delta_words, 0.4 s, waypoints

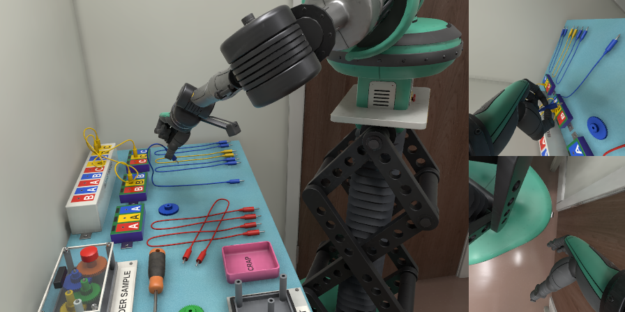R 457 869 1138, 64 73 -24, -63 68 37, 96, tips 15 -12 123, 21 106 124, 4 106 125, -13 107 122, -28 104 102. L -175 392 863, -51 86 4, 5 7 -100, 1, tips 18 -34 106, 19 -56 108, 6 -45 63, -10 -43 56, -22 -42 51. Base. Camera 1319, -1 42 91, 100 3 0

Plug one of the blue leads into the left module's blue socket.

R right 0t500500500i500500500m500500500r500500500 L left 58 down 3 near 48 tipnear 1 cw 1 tipleft 17 close 1t500498499i500503499m500500502r500501502l501500501 B500500500
